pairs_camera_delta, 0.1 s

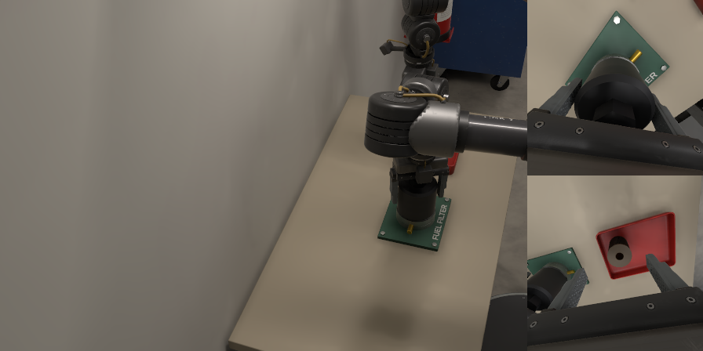R 373 -178 1627, 10 73 68, 41 -65 64, 90. L 355 44 1529, 10 73 68, 99 -13 0, 97. Camera 1187, -10 -73 -68

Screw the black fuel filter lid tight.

R: position x=+0 y=+0 z=+0 rotation rx=-0.1 ry=+0.0 rz=+0.1 | L: position x=+0 y=-1 z=+0 rotation rx=+0.0 ry=+0.4 rz=+0.3 grip=-40
